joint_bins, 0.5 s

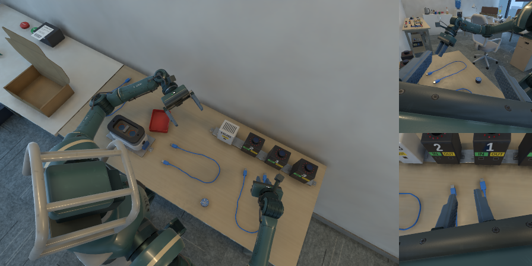R joints 36 60 -26 106 -109 66 -3, 541 -306 953, 58 34 -74, 51 -86 1, 30. L joints 60 41 -45 87 -36 73 -79, 470 81 1115, -22 -97 -7, -95 23 -20, 110. Torso joints 365. Base. Camera 140 -248 1889, 35 28 -89, 69 -72 5

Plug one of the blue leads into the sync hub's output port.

124 127 126 125 124 123 130 69 128 128 128 128 128 128 128 255 128 128 128 128
